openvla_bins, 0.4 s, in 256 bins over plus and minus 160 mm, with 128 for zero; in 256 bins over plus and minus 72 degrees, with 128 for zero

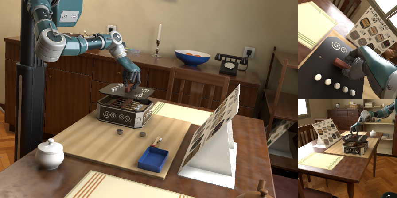R -87 -58 1558, -13 95 27, 95 20 -23, 14, tips 15 31 124, 23 60 126, 6 60 125, -10 43 56, -22 42 50. Base. Camera 1321, 13 -95 -28

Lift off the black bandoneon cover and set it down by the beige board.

129 123 127 128 128 128 0 128 128 128 128 128 128 128 128 128 128 128 128 128 128 128 128 128 128
